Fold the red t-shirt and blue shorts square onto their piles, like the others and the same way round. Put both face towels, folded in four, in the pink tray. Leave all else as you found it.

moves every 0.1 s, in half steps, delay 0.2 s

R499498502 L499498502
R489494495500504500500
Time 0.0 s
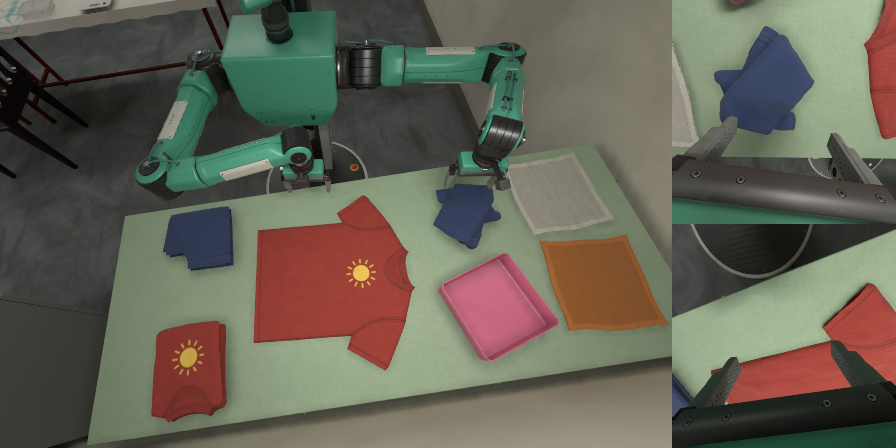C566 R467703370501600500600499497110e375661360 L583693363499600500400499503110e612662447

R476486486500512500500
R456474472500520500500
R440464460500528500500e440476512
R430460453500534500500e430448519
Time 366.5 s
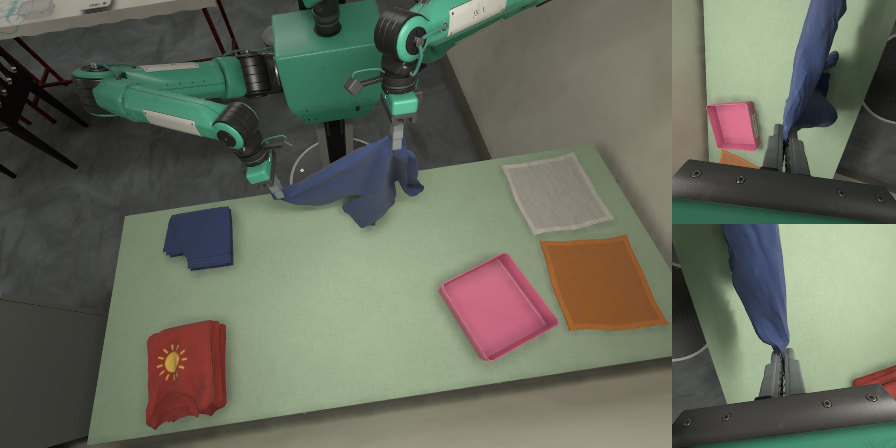C566 R454670346521595479509477403003e356621395 L526639355504595470487530594004e600591426

R500530441507498505500 L507546441506500502500e487526452
R499530446505500503500 L506546446506500502500e488526455
R500530451505500503500 L506546450504500501500e487528456
R499530453504500505500 L506546450504500501500e485528458
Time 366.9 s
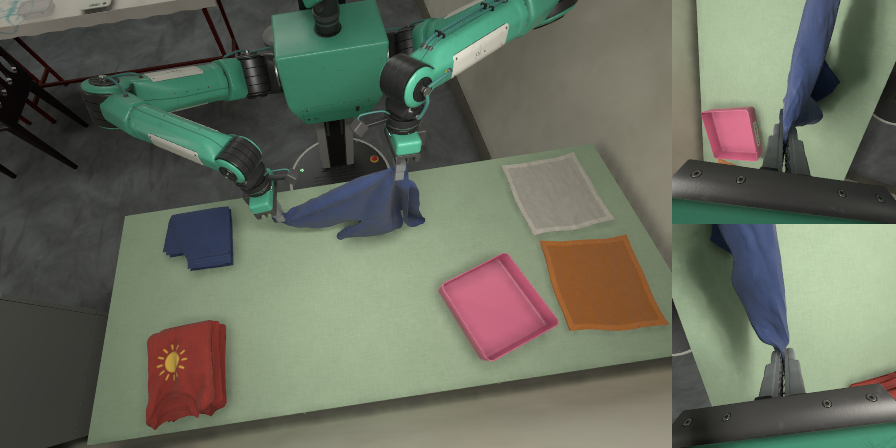C566 R454677332518597485510483402003e362623388 L528649342503597475487525596004e598597416

R499528453504498505500 L506546450e484528460
R499528453502498504500 L506546450502500501500e484530460
R499528453502500504500 L506546450504500501500e483534459
R499528453504500505500 L504544449e481534457
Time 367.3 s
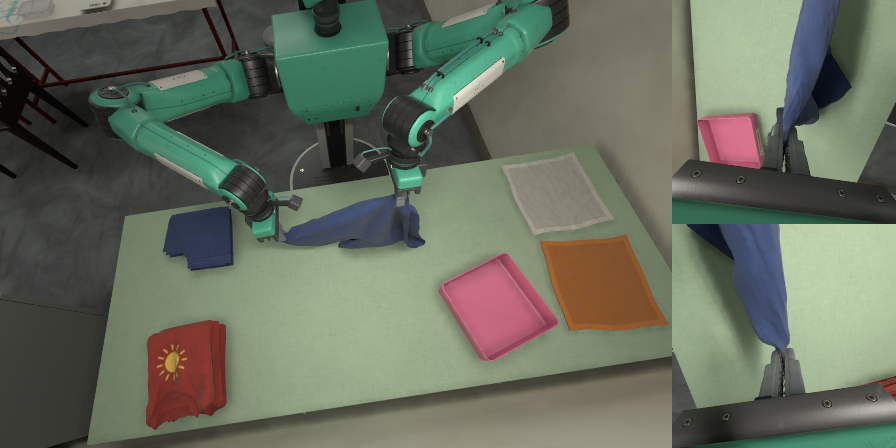C566 R454684322516598488511487402003e367625382 L529660331503597478487522597004e595602408

R499528453504500505500 L504546449503500502500e480534459
R499528456502500504500 L506546450503500502500
R499526456502500504500 L504546452504500501500
R499526456502500504500 L503546451
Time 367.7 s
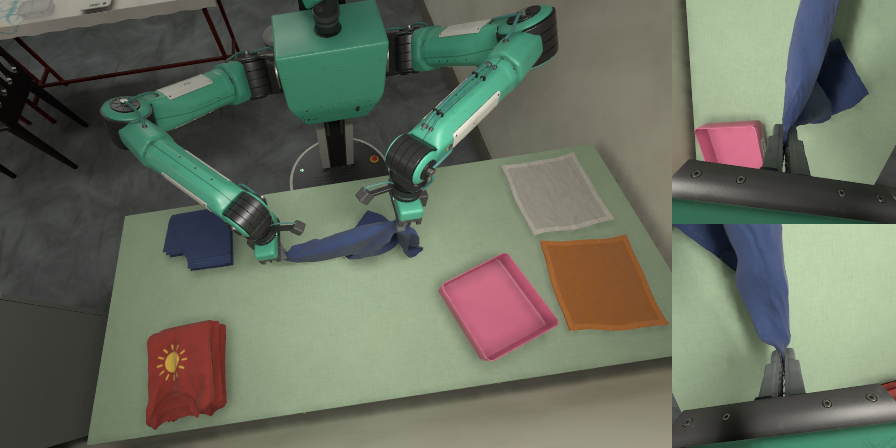C566 R453690311512599491512490401003e373628376 L530670320502598481487519597004e591609400

R499528456504500505500 L504546449502500501500
R499528456504498505500 L504548449502500501500e470538462
R501528457505498503500 L506546450
R501528457505500503500 L503546453500500500500
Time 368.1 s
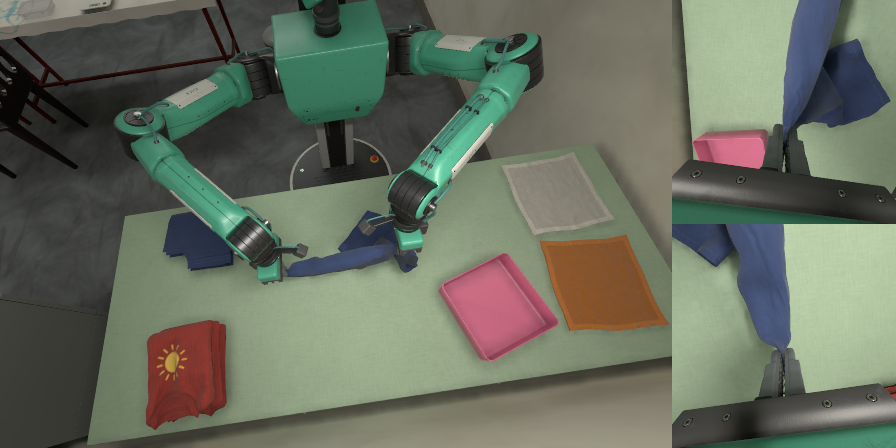C566 R453697301510599494512493401003e380631370 L531680309501599484487516598004e587617392

R501528457504500505500 L504548452502500501500
R501528457502500504500 L506548450
R501528460502500504500 L506548450500500500500
R500528461504500505500 L503546453501500498500e454548468
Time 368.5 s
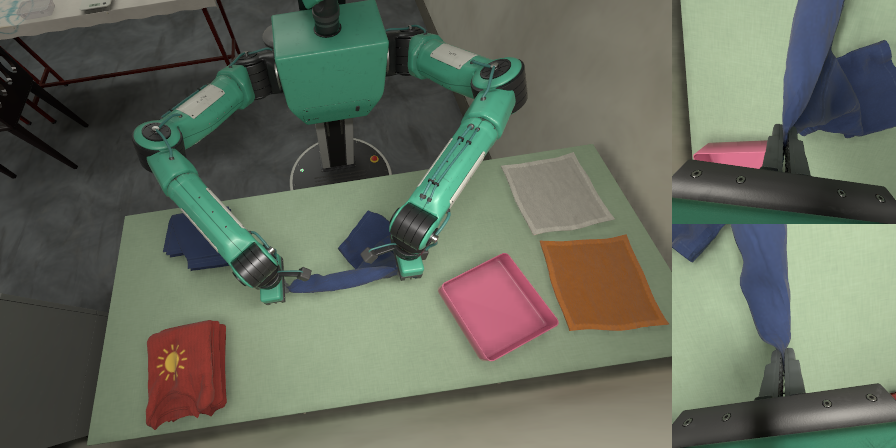C566 R453703292507600498513497401003e388636365 L532691298501599486487514598004e581625385

R500522468 L502538462e456542472
R500516478502500501500 L501526474500500500500e468532480
R501506491 L501512488
L501500498
